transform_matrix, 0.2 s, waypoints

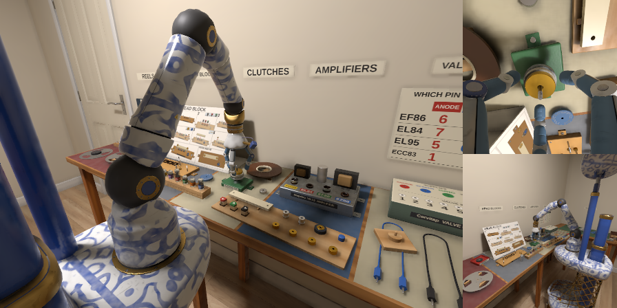R 507 60 854, 0 -1 -100, -74 67 -1, 62, tips 0 -39 147, 33 20 147, -34 20 147. Base. Camera -156 -399 1220, 76 55 -35, 57 -82 -4
matrix: -0.667 -0.745 0.004 0.507 -0.745 0.667 -0.006 0.060 0.002 -0.007 -1.000 0.854; gripper: 0.062; thumb: 0.000 -0.039 0.147; index: 0.033 0.020 0.147; middle: -0.034 0.020 0.147
base: 0.000 0.000 0.000

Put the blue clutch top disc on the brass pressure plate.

matrix: -0.654 -0.756 0.004 0.506 -0.756 0.654 -0.006 0.064 0.002 -0.007 -1.000 0.885; gripper: 0.066; thumb: 0.000 -0.043 0.147; index: 0.036 0.022 0.147; middle: -0.037 0.022 0.147
